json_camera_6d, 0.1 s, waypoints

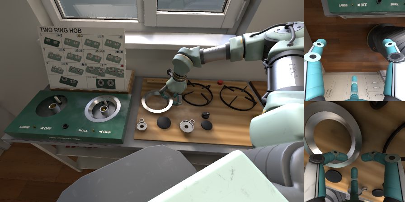R 104 -6 690, -10 64 76, 98 20 -4, 37, tips 0 -27 133, 23 13 133, -23 13 132. L -503 89 283, 0 66 75, 90 -32 28, 142, tips 0 82 147, 71 -41 147, -71 -41 147. Base. Head -25 49. Camera 559, 0 -66 -75
{"right": {"position": [0.104, -0.006, 0.690], "rotation": [0.180, -0.742, 0.646, 0.979, 0.201, -0.042], "gripper": 0.037, "thumb": [0.000, -0.027, 0.133], "index": [0.023, 0.013, 0.133], "middle": [-0.023, 0.013, 0.132]}, "left": {"position": [-0.503, 0.089, 0.283], "rotation": [-0.430, -0.679, 0.595, 0.903, -0.323, 0.284], "gripper": 0.142, "thumb": [0.000, 0.082, 0.147], "index": [0.071, -0.041, 0.147], "middle": [-0.071, -0.041, 0.147]}, "base": [0.000, 0.000, 0.000], "head": [-0.443, 0.849]}

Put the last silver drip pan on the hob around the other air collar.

{"right": {"position": [0.103, 0.003, 0.700], "rotation": [0.180, -0.742, 0.646, 0.979, 0.201, -0.042], "gripper": 0.037, "thumb": [0.000, -0.026, 0.132], "index": [0.023, 0.014, 0.132], "middle": [-0.023, 0.014, 0.132]}, "left": {"position": [-0.503, 0.090, 0.283], "rotation": [-0.430, -0.680, 0.594, 0.903, -0.323, 0.284], "gripper": 0.142, "thumb": [0.000, 0.082, 0.147], "index": [0.071, -0.041, 0.147], "middle": [-0.071, -0.041, 0.147]}, "base": [0.000, 0.000, 0.000], "head": [-0.435, 0.849]}
